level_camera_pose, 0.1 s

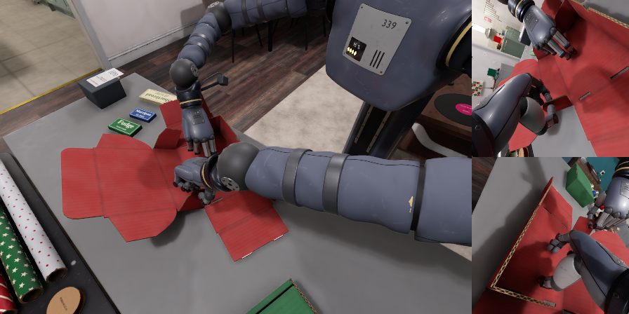R -113 508 465, -9 99 -5, 39 -1 -92, 57, tips 15 11 124, 24 83 125, 6 84 125, -10 40 66, -22 39 60. L -110 459 287, -31 94 -15, 53 4 -84, 0, tips 18 -35 107, 19 -56 108, 6 -43 72, -10 -40 66, -21 -39 59. Base. Camera 526, -4 75 66, 100 5 0
R472627366491599495539499408057t500500500i500500500m500500500r500500500l500500500 L472615322469594485553504416000t500500500i500500500m500500500r500500500l500500500 B500500500

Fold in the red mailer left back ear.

R472629367491599496539500408063t500498501i501508500m500500501r501500499l500501499 L472616321469594485554504416000t500497500i500505500m500500502l501500501
